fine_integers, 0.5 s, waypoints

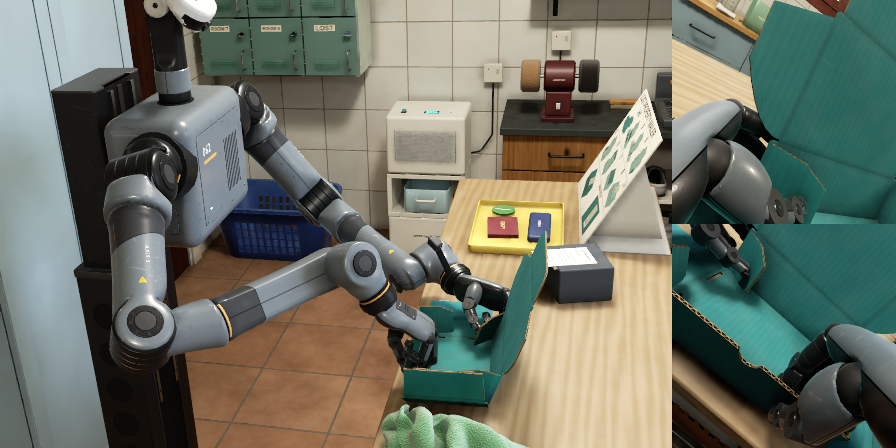R 521 -206 876, -8 0 -100, 99 12 -8, 0, tips 16 39 122, 24 53 123, 6 52 123, -14 42 57. L 648 -66 880, 14 -93 -35, -99 -15 -2, 32, tips 17 -24 122, 26 -79 124, 6 -67 124, -13 -40 62. Base. Camera 748 -1454 1688, -25 89 -39, 97 24 -5
52111,-20602,87570,-20405,-23085,897,0,1617,3892,12213,2404,5287,12336,560,5157,12340,-1351,4238,5656,64771,-6563,88048,15900,-13886,11208,3213,1689,-2412,12217,2644,-7856,12415,560,-6693,12382,-1320,-4026,6242,0,0,0

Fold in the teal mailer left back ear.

51920,-20725,86270,-20324,-22961,1093,0,2134,6881,10715,2316,3820,11654,560,3687,11509,-1341,4242,5647,65098,-5232,87964,15912,-13867,11190,5686,1639,-1054,12344,2698,-8304,12454,560,-8162,12455,-1317,-4021,6613,4,0,4
